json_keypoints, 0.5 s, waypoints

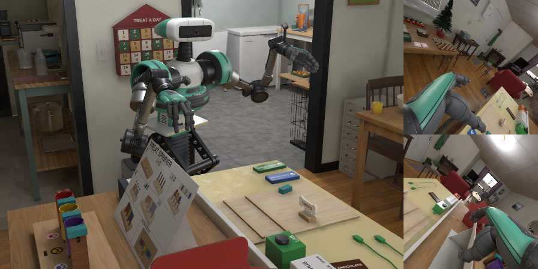R 490 -458 1128, 34 -18 -92, 88 -27 38, 78, tips 15 0 124, 24 93 125, 6 94 125, -10 41 66, -22 39 59. L 475 313 1220, 55 -74 -38, -77 -63 12, 96, tips 15 12 123, 21 -106 124, 4 -106 125, -13 -107 122, -28 -104 102. Base. Camera 1494 -1475 1592, -64 70 -32, 74 67 -1
{"right": {"points": [448.7, -436.8, 1239.0, 446.4, -444.9, 1109.5, 533.4, -471.4, 1147.0], "thumb": [15.1, 0.0, 123.9], "index": [23.8, 93.2, 125.2], "middle": [6.4, 93.6, 125.4], "ring": [-9.8, 40.7, 65.5], "little": [-21.7, 38.7, 59.3]}, "left": {"points": [408.5, 402.3, 1265.0, 430.7, 276.5, 1226.8, 519.5, 349.9, 1212.9], "thumb": [15.1, 12.0, 123.1], "index": [21.1, -105.7, 124.2], "middle": [4.0, -106.2, 125.3], "ring": [-12.5, -106.9, 121.5], "little": [-28.1, -104.4, 102.2]}, "base": [0.0, 0.0, 0.000]}

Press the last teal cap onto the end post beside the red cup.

{"right": {"points": [504.7, -285.7, 1185.1, 504.2, -318.8, 1059.7, 592.4, -286.4, 1089.5], "thumb": [15.2, 0.2, 123.9], "index": [24.7, 93.6, 125.1], "middle": [6.7, 93.1, 125.4], "ring": [-9.8, 40.8, 64.9], "little": [-21.4, 38.6, 59.2]}, "left": {"points": [408.4, 402.4, 1265.1, 430.6, 276.7, 1226.9, 519.4, 350.1, 1213.0]}, "base": [0.1, 0.1, 0.000]}
